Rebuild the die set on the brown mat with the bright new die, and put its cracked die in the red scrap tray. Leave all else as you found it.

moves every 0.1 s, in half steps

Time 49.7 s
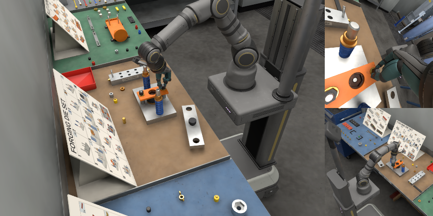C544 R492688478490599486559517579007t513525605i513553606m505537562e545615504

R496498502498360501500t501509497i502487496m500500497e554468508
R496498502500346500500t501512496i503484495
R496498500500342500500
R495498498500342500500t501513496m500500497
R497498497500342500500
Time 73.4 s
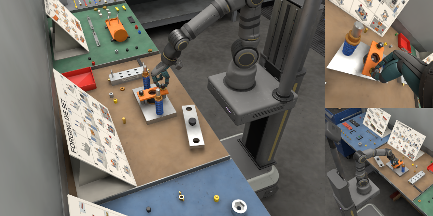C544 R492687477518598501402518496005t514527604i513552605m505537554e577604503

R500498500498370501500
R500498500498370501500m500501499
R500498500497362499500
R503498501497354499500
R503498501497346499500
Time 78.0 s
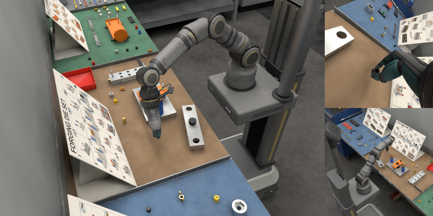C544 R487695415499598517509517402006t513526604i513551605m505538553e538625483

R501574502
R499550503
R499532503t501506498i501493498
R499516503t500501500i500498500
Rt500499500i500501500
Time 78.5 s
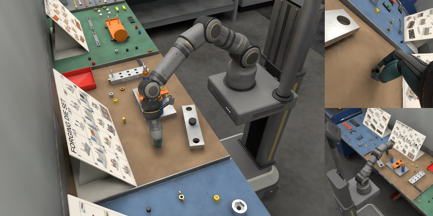C544 R487706416499598517509517402007t513525604i513552605m505538553e536628483

Rt500499500i500501500
Rt500499500i500502500
Rt500498500i500503500
Rt500495500i500508500m500500502
Ri499509500m500499505
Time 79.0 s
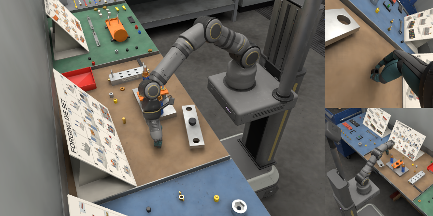C544 R487706416499599517509517402011t513522605i513553605m505538553e536628483

Rt500498500i499510500m500499503
Rm500500505
Ri500507501m500500505
R500482500
R500458500
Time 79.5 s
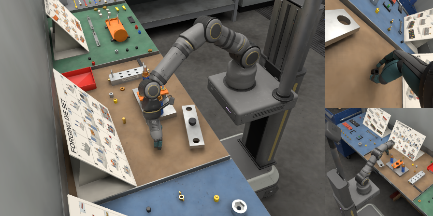C544 R487706416499599517509517402017t513519604i513562605m506537561e536628483

R498428501500516500500i500502501m500500501
R497406503500536500500i500497500
R495400509500558500500i500495500
R492402517500570500500
R488416527500576500500
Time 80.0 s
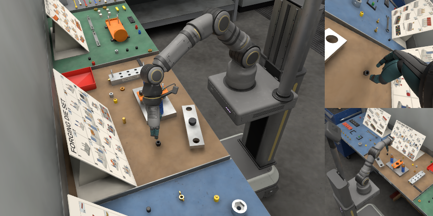C544 R487689416503598517484517403016t513519604i513560606m506537562e543620485

R487430535500578500500
R487448535500578500500
R487464533500580500500
R488474530502580499500
R486480531500580500500
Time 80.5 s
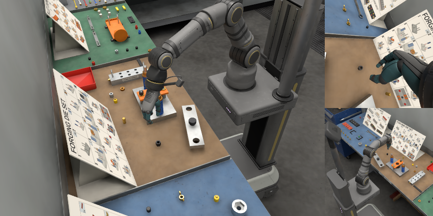C544 R484679423512598513435517426016t513519604i513560606m506537562e554613486

R487484533500578500500
R488486536500578500500
R487488539501580502500
R485492540503580501500
R484494541501580502500
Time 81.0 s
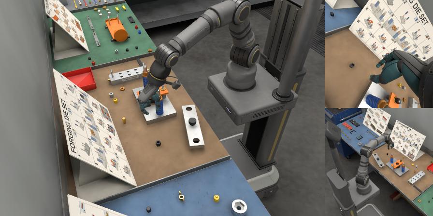C544 R482676430517598505406517472016t513519604i513560606m506537562e559611485

R483496543500580500500
R484498545500580500500
R484498547500580500500
R484500547502578499500
R484498547500578500500
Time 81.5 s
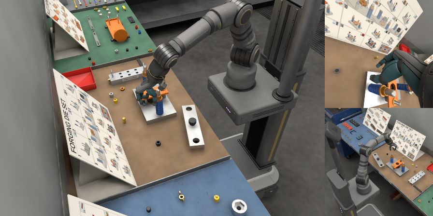C544 R479676438517598495405518526016t513519604i513560606m506537562e560612482

R485500549500578500500
R484500547500580500500
R484500547502580499500
R484500547502580499500
R484500547502578499500
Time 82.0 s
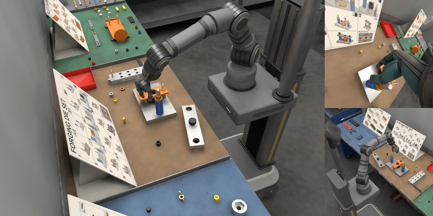C544 R476676447512598487434518573016t513519604i513560606m506537562e556616478

R486500546501578502500
R486500546500578500500
R487500548500578500500
R486500546502578499500
R486500546502578499500
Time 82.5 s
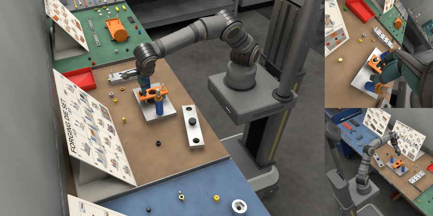C544 R474676457503598483482518597016t513519604i513560606m506537562e550621474

R486500546502578499500
R484500547500578500500
R485500544500578500500
R486502542500578500500
R489512538500574500500
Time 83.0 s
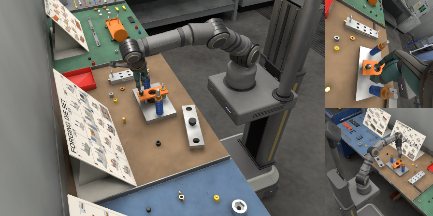C544 R471676465494599484536517592016t513519604i513560606m506537562e540629474

R490524531500568500500
R494524520499550498500
R496516511
hold
R501502502500502500500
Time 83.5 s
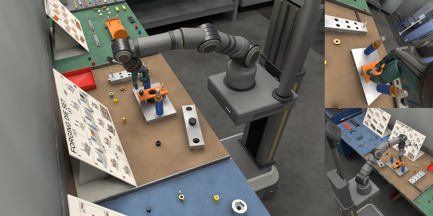C544 R469679470489599487563517575016t513519604i513560606m506537562e535634476

R501500502
hold
hold
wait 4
R500514500500498500500
R500530500500494500500
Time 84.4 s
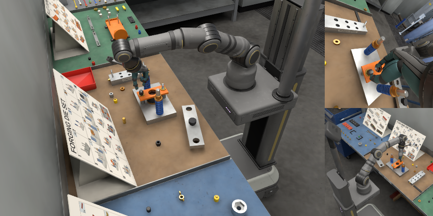C544 R469680470489599487563517576016t513519604i513560606m506537562e535633476

R502538499
R500536500500494500500
R500530500
R500524500t500502500i500496500
R501516502t500505500i500494500
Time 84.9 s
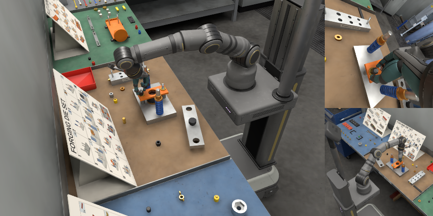C544 R469687469490599487561517578015t513520605i513559606m506537562e536633475

Ri500493500
Rt500505500i500493500
Rt500504500i501493500
R498500501t500504500i500498499
Rt500504499i501493498
Rt501510497i502487496m500500498
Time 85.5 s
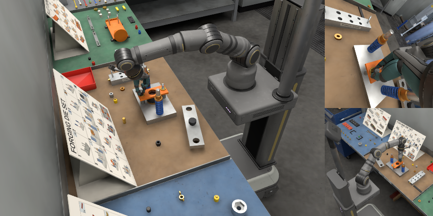C544 R470688469490599487561517578006t513526605i513552606m506537562e536633475

Rt501515495i503482493m500500497
Ri503481493
Rm500500497
hold
Ri503483493m500500497
R498498501498474501500
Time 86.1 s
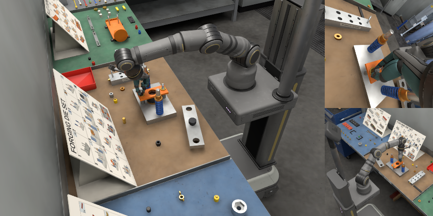C544 R470688470490599487561517578005t513526604i513551606m506537557e536633475

R496498502498428501500
R495498503498384501500m500500498
R494498501500356500500
R494498501500346500500
R496498500500344500500t502515495m500500498
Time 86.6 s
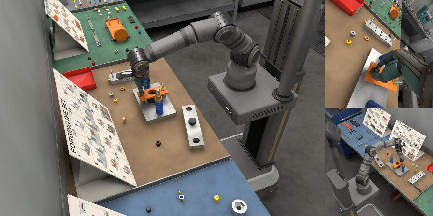C544 R469688470503598483484518597005t512526604i513551605m506537555e546623476

R497498497500346500500
R497498497500346500500
R498498496498346501500
R498498496498346501500
R500498496498346501500
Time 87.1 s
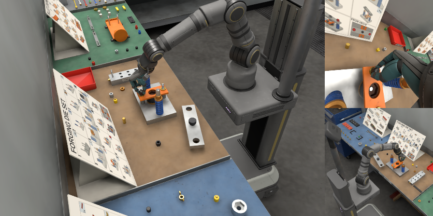C544 R469688470518598495407518531005t513526604i513551605m506537553e556611489

R501498497498350501500
R501498497498350501500
R502498499498350501500
R502498499498348501500
R504498498497346499500
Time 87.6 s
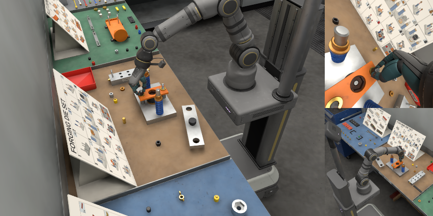C544 R469688469513598514427519434005t513527604i513552606m506537553e553610499

R504498498497346497500
R504498500497344497500
R505498502497344497500
R503498503497344497500
R504498505497346497500
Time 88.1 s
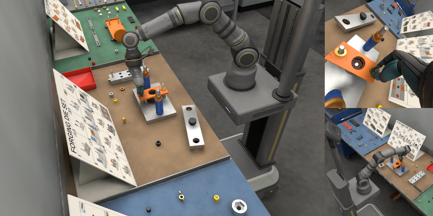C544 R469687469495598517525518405005t513527604i513551606m506537553e538620504

R503498505499346498500
R503498505499346498500
R501498506500348500500
R501498506500370500500
R500498504500414500500
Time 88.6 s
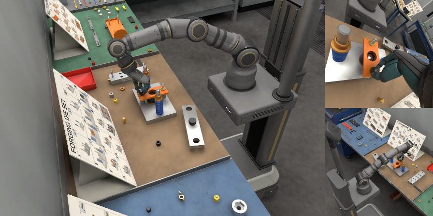C544 R469687469483598504595517472005t513527604i513552606m506537553e525635498

hold
hold
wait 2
R499500503500500500500
hold
hold
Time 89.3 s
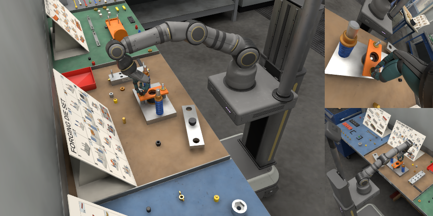C544 R470687469484599502597517484005t513527604i513552606m506537553e524637496

hold
R499498503501502502500t501513495i503484494
R499498503501504502500t500506498i501493498
Rt500499500i500501500
R499498503501510502500
R498500501501548502500t501498500i500501500
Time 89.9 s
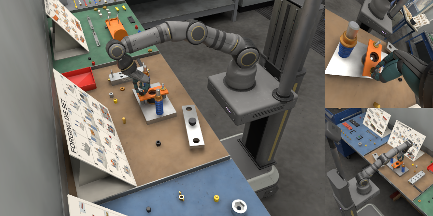C544 R469687469483599503597517482007t513526604i513554606m506537553e525637497

R497500499500594500500t500498500i500501500
R497500499500632500500t500496500i500503500
R497498499500650500500t500495500i500506499m500501503
R498498496500654500500i500506499m500500505
R497498499499656498500i500503499
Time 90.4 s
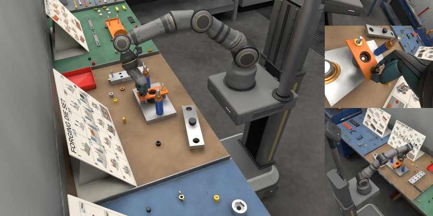C544 R469688469490598516554519418015t513521604i513560605m506538556e531626503

R497498499497656499500m499500505
R496498502498656501500i500499500m499499504
R496498502499656503500m500499504
R497498503501654502500m500500502
R497498503499654503500
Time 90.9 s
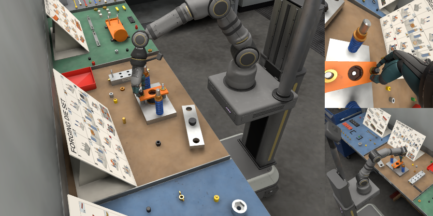C544 R469688469509598516451519415016t513520604i513560605m505536562e547613503

R497498503499654503500
R496498502499652503500
R498498501499650503500
R498498501501650502500
R497498503503652501500
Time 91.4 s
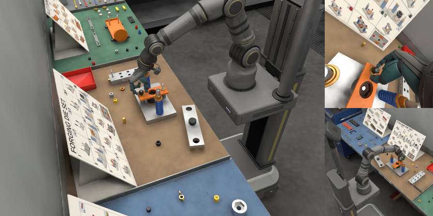C544 R470688469519598499402519501016t513520604i513560605m505537562e557609495

R497496503503654501500
R498498505505654502500
R500498504505654502500
R502498504504654500500
R503500501504656500500
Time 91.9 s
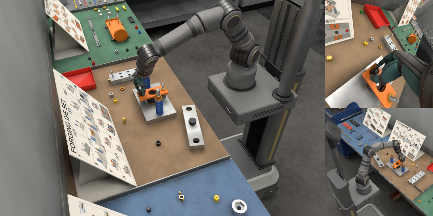C544 R469687470508598484454518587016t513520604i513560605m505537562e551616482

R504500500502654499500
R504500500502654499500
R504500500502648499500t500501500i500499500
R504500500501610497500t500504500i500496500
R502502499501564497500
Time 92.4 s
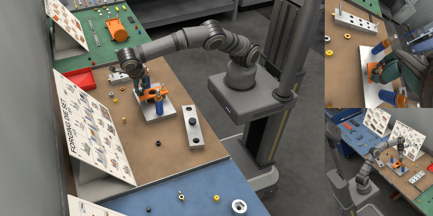C544 R469687470490598485552518584014t513521604i513559605m505537562e537631475

Rt500504500i500496500
Rt500504500i500496500
Ri500496500
R501498502500494500500t500503500i500496500
R499498503500456500500t499503500i500496500
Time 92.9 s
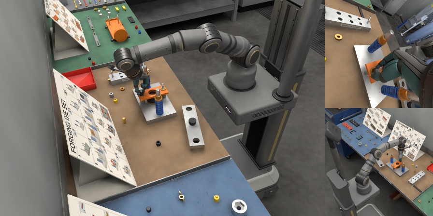C544 R469687470489599487561517578007t513526604i513554605m505537562e535633476

R499498503500408500500t500503499i501497499
R496498502500370500500t500508497i501492497m500500498
R496498502500352500500t501513496i502487496m500500497
R496498502500346500500i502488496
R498498501500346500500m500500497
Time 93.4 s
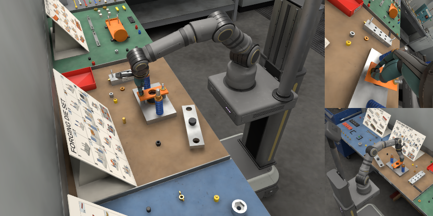C544 R469687470503598483486518597005t513526604i513552605m505537559e547621478

R497498499500346500500t501513496
R499498498500346500500m500500497
R499498498500346500500
R499498498498346501500
R499498498498348501500m500500498
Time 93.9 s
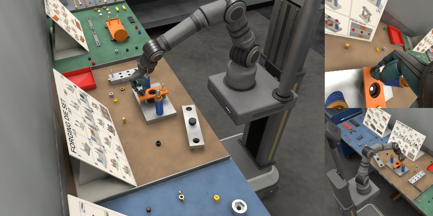C544 R469687469517598494407518533005t514527604i513553605m505537556e556611490

R500498500498350501500
R500498500498350501500
R500498500498350501500t500511496i502487496m500501498
R500498500497348499500
R500498500496346500500
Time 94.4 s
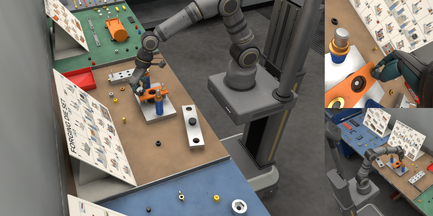C544 R469687469513598514426519436005t514528604i514553605m505538553e552611501

R502498499495344498500
R503498501495344498500
R503498501497344497500
R502498504498346496500
R502498504499346498500
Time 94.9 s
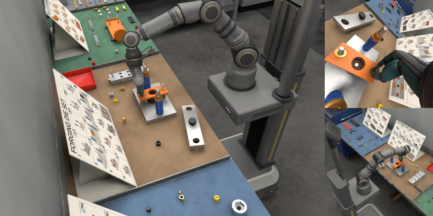C544 R469687469495598518523518404005t514527604i514552605m505538553e537621505

R502498504499346498500
R500498504499346498500
R501498506501350497500
R500498504501386497500
R499498503501432497500
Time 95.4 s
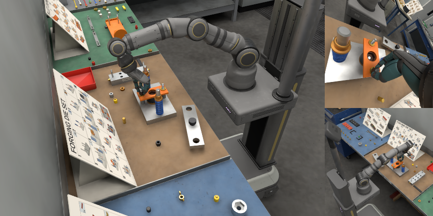C544 R469687469483598505594518472005t514528604i514553605m505538553e525635498

hold
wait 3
Rt500507498i501492498
Rt500501500i500499500
Rt500499500i500501500
R501498502500510500500t500498500i500501500
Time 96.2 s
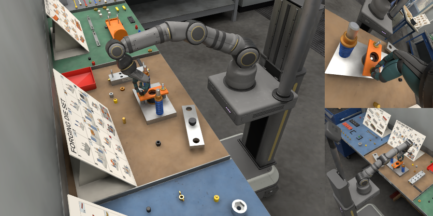C544 R469687469483598503597517483007t514527604i514554606m505538553e524637496

R500500500500546500500t500498500i500501500
R500500500500590500500t500497500i500502500
R497500499500626500500t500496500i500504500
R497498499500642500500i500503500m500500501
R499498498500646500500t500497500m500499504
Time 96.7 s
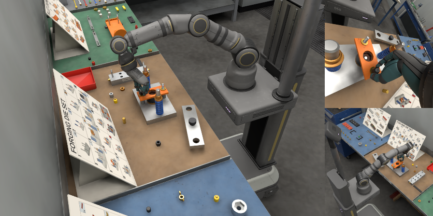C544 R469687469487598513572518433013t514522604i514558606m505538553e528630502

R497498499498646501500t499498500m500498506
R497498499498646501500i499501500m500499506
R496498502498648501500t499498501m500500505
R496498502498648501500m500500502
R497498503498646501500t500499500m500500502
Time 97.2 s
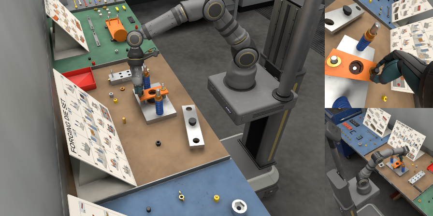C544 R469687469504598518479518404016t513519605i513559606m505536561e543616505

R497498503498646501500
R497498503500646500500
R498498501500646500500m500500501
R498498501501646502500
R498498501501644502500
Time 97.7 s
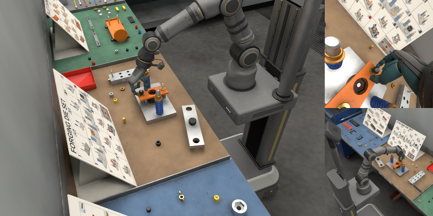C544 R470687470518598506407519468016t513519604i513560606m505536562e555609498

R497498503502646504500
R497498503503646503500
R498498505503648503500e485526430
R500498504504646500500
R500498504504646500500
